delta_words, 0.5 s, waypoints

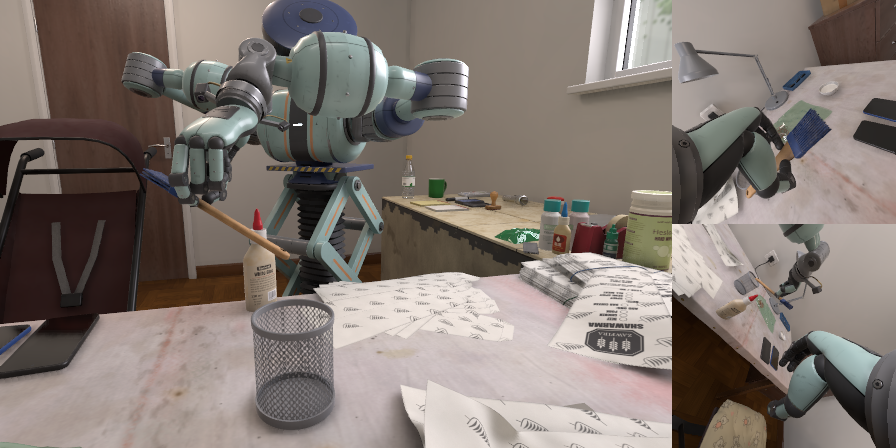R -257 30 853, -48 85 -21, 6 -20 -98, 56, tips 15 11 124, 24 82 126, 6 82 126, -10 40 66. L -166 73 463, -9 99 -7, 19 9 98, 9, tips 17 -30 107, 18 -63 108, 6 -44 67, -10 -42 59. Camera 260, 0 20 98, 100 1 0

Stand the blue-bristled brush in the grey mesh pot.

R right 0 close 1t500500500i500500500m500500500r500500500 L right 38 up 29 near 54 tipaway 2 ccw 8 tipleft 19 close 3t500499498i501503499m500500500r500500500
